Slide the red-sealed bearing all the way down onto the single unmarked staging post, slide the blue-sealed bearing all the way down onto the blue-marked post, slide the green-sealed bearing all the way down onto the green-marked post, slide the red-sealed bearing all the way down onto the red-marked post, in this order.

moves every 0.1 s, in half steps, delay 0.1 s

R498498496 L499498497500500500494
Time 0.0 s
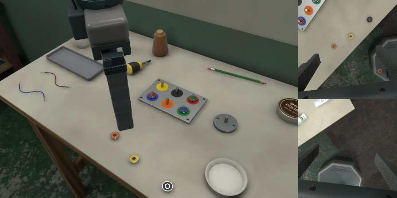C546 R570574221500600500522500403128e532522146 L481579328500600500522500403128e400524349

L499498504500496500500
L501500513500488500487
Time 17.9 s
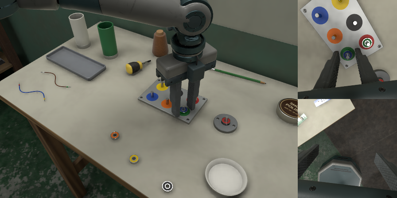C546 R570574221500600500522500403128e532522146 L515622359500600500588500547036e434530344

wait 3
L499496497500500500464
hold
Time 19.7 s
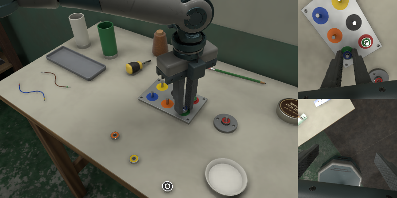C546 R570574221500600500522500403128e532522146 L515619359500600500588500547021e433528345

L477462513
L453472531
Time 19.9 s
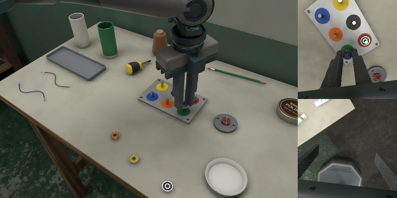C546 R570574221500600500522500403128e532522146 L515617359500600500588500547021e433528345

L431482550
L414492560e434502516
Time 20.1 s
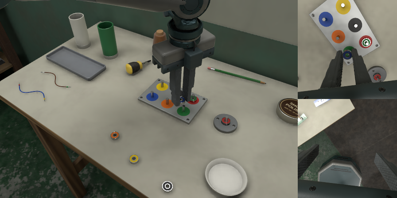C546 R570574221500600500522500403128e532522146 L512614361500600500588500547021e430527345

L410498563
L425506551
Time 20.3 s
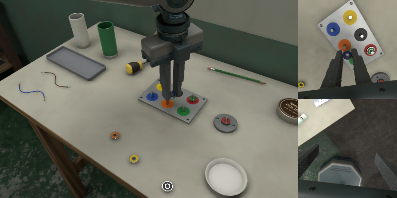C546 R570574221500600500522500403128e532522146 L506614366500600500588500547021e424528347

L444514537
L467514521
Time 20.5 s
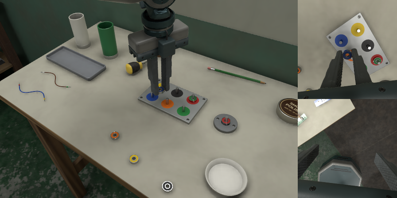C546 R570574221500600500522500403128e532522146 L499614371500600500588500547021e418528348

L483512511
hold
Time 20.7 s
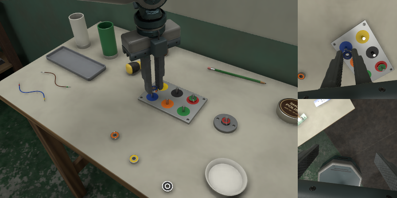C546 R570574221500600500522500403128e532522146 L496616373500600500588500547021e416529349

L496502499
hold
